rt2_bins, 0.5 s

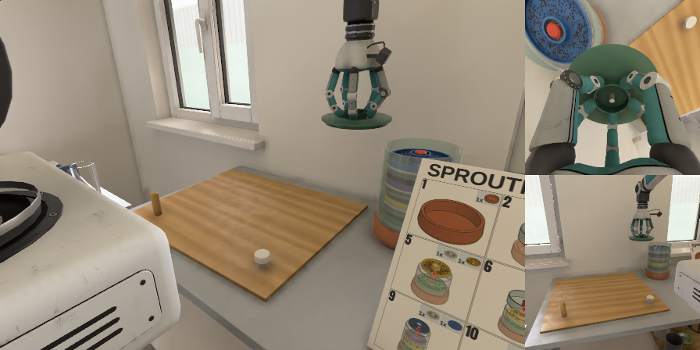R 756 66 294, 0 0 -100, 0 100 0, 52, tips 0 -34 146, 31 -10 146, 20 27 146, -20 27 146, -33 -10 146. Base. Camera 81 -272 434, 67 64 -36, 67 -74 -6

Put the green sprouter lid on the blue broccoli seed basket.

0 146 41 122 128 128 128 195 128 128 128 128 128 128 128 128 128 128 128 128 128 128 128 128 128 128
